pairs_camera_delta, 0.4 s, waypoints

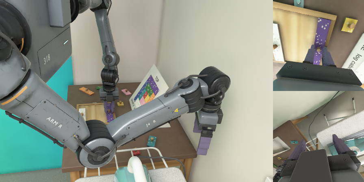R 202 155 780, -5 87 49, -10 49 -87, 94. L -149 99 1331, -6 87 49, 98 -5 20, 27. Base. Camera 782, 6 -87 -49

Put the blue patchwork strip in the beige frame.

R: position x=+0 y=+0 z=+0 | L: position x=-3 y=-7 z=-54 rotation rx=+0.1 ry=+0.9 rz=+0.4 | base forward=+0 left=+0 turn_left=+0.0
